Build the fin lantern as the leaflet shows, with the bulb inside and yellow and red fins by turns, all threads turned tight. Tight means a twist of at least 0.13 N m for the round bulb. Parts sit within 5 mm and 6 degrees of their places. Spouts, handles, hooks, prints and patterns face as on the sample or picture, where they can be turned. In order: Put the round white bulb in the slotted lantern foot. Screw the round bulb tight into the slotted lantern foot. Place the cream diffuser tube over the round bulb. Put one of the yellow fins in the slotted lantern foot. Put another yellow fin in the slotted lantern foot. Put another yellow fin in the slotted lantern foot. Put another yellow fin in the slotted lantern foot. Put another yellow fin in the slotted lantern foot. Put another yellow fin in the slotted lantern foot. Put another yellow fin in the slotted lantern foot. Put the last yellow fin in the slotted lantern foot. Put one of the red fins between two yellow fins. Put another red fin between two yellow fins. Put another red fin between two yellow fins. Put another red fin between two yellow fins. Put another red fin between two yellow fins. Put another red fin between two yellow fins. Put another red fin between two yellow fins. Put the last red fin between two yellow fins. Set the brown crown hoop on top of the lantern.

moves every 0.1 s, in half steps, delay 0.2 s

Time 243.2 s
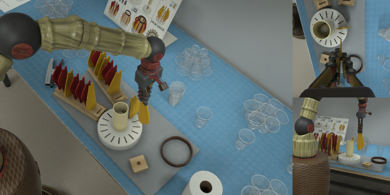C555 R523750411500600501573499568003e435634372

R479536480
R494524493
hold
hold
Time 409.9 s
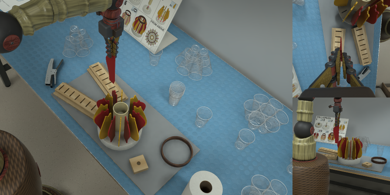C555 R492741467499600499420499440003e420651392

R580524417502594498500
R551530396499584496500
R524534390499572496500
R499540404498554498500
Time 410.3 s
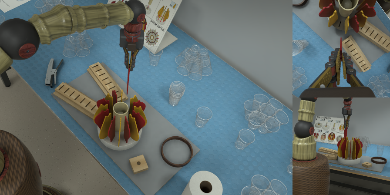C555 R512747452499600501401499511003e431654388

R488546427498536500500
R487546460498518500500
R494538483
R497520495
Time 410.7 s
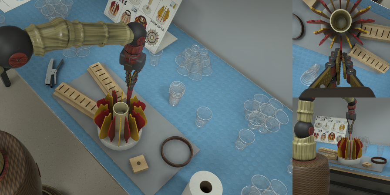C555 R512755437500600500408500538003e429653382

hold
hold
hold
hold
